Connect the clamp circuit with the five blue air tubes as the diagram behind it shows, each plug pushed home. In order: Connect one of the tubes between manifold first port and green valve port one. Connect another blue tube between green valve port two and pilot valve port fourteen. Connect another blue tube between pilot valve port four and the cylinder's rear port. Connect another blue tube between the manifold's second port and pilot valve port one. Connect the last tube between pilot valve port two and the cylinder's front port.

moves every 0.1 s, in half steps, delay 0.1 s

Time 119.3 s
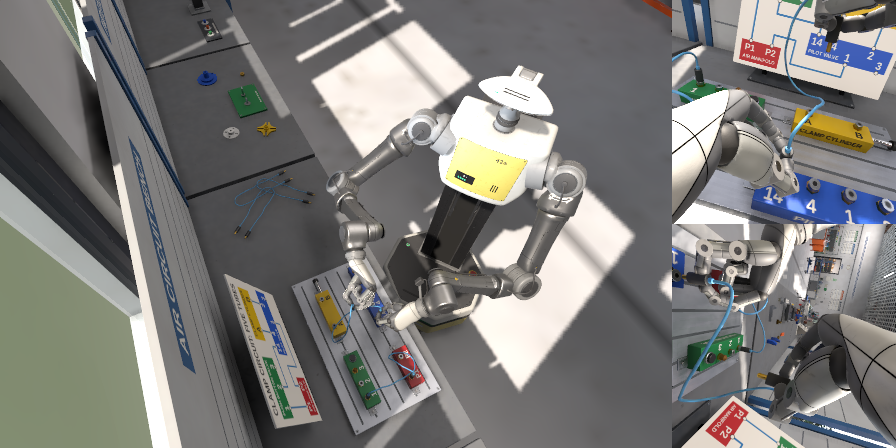C557 R516792363453552429583498444001t518539622i520563624m507549567r489547560e510800490 L542826371446571544561497579000t518459622i519435624m507452567r489453560e667814396

hold
hold
hold
hold
hold
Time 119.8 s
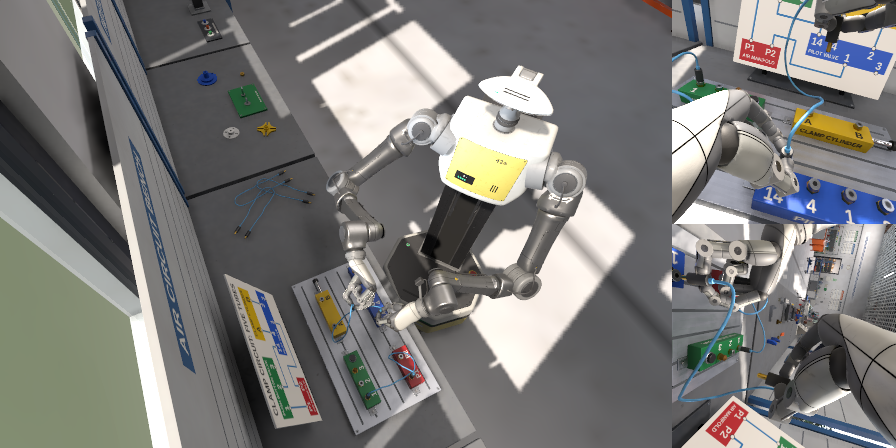C557 R516792363453552429583498444001t518539622i520563624m507549567r489547560e510800490 L542826371446571544561497579000t518459622i519434624m507452567r489453560e667814396

hold
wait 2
L503504501496500495500
L504508500495500491500
L503510501495500493500t507472484e498494490
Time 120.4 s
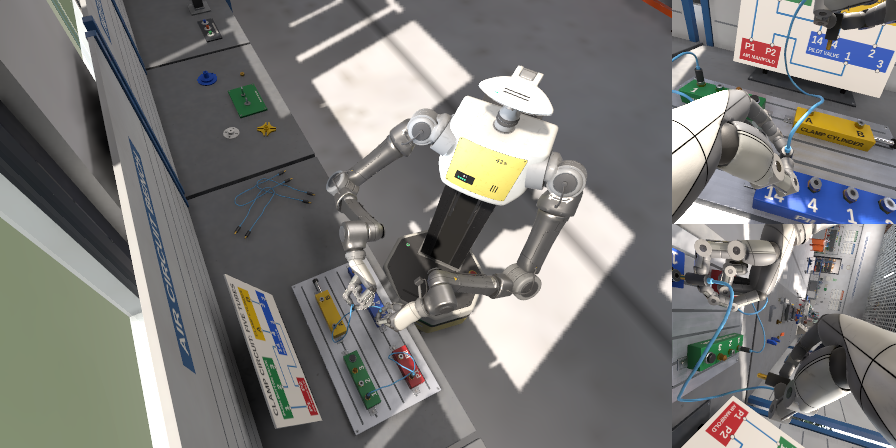C557 R516792363453552429583498444001t518539622i520563624m507549567r489547560e510800490 L543827371448574543560497580000t518459622i519434624m507452567r489453560e666814396

L503510501e504492488
L503510501e505494492
L504510500e503498497
L503512503e502498495
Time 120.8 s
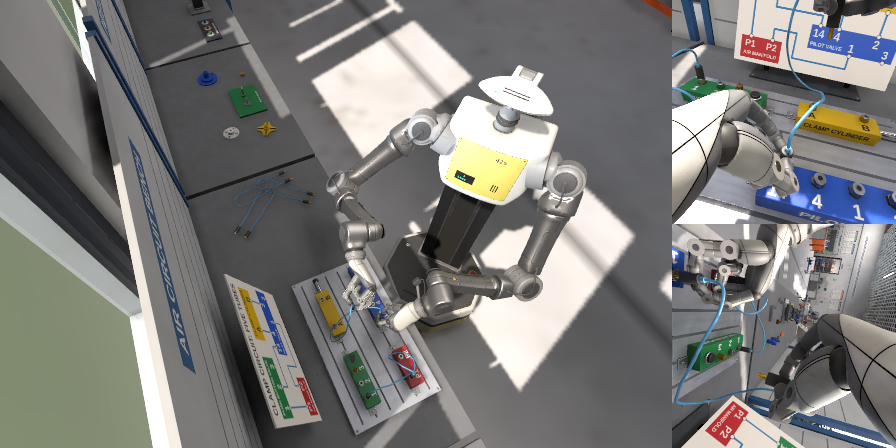C557 R516792363453552429583498444001t518539622i520563624m507549567r489547560e510799490 L543829371449575542560497580000t518459622i519434624m507452567r489453560e667813394

L503516501t507472484e505496490
L501516502t507472484e502496493
L501518502t507472484
L503514501t507472484
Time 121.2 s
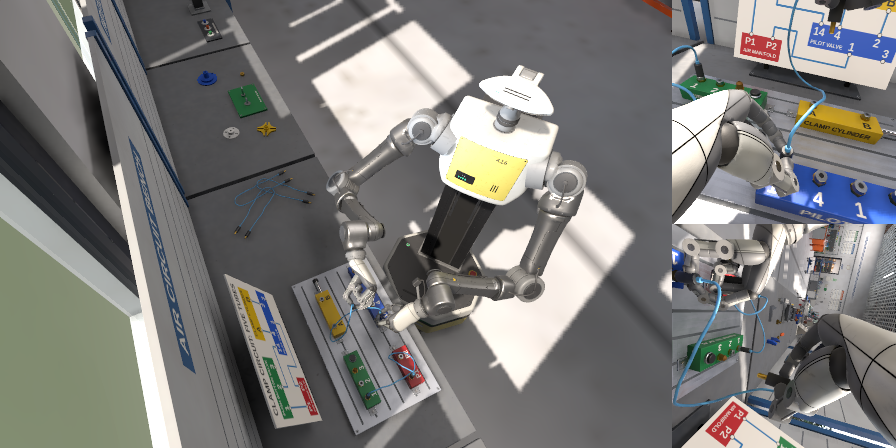C557 R516792363453552429583498444001t518539622i520563624m507549567r489547560e510799490 L542831371448575542560497580000t518459622i519434624m507452567r489453560e668812393

Lt507472484
Lt507472484
Lt507472484
L501506504t507472484
